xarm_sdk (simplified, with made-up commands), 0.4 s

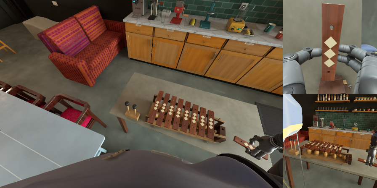R 296 -793 55, 1 -1 -100, -82 57 -1, 37, tips 0 -30 159, 15 29 160, -15 29 160. Base. Camera 124 -8 929, 58 4 -82, 5 -100 -1
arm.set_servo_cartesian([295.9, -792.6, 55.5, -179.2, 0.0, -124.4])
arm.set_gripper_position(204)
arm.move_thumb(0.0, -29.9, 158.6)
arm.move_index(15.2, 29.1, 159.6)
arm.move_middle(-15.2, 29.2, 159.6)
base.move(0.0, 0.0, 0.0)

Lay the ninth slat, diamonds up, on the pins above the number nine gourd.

arm.set_servo_cartesian([282.4, -724.4, 101.8, -179.4, 0.2, -142.2])
arm.set_gripper_position(122)
arm.move_thumb(0.0, -18.9, 154.0)
arm.move_index(15.2, 20.1, 156.6)
arm.move_middle(-15.2, 20.3, 156.6)
